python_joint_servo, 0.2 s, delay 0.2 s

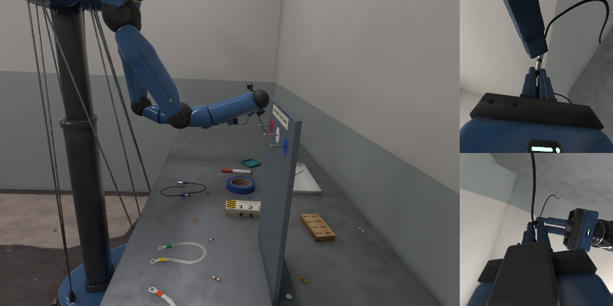R joints -3 23 84 64 -80 77, 623 12 251, 24 90 -37, -85 1 -53, 9. L joints -26 1 88 -120 -30 -157, 621 66 242, 97 2 23, 22 7 -97, 9. Torso joints 785. Base. Camera 135 -1260 520, 27 90 -34, 96 -27 5
right.servo_j([-0.055, 0.399, 1.461, 1.112, -1.397, 1.349])
right.gripper.move(0.009)
left.servo_j([-0.446, 0.015, 1.530, -2.087, -0.531, -2.744])
left.gripper.move(0.009)
torso.move(0.785)
base.move(0.000, 0.000, 0.000)

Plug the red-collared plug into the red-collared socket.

right.servo_j([-0.058, 0.400, 1.456, 1.116, -1.396, 1.347])
right.gripper.move(0.000)
left.servo_j([-0.455, 0.018, 1.533, -2.061, -0.532, -2.771])
left.gripper.move(0.000)
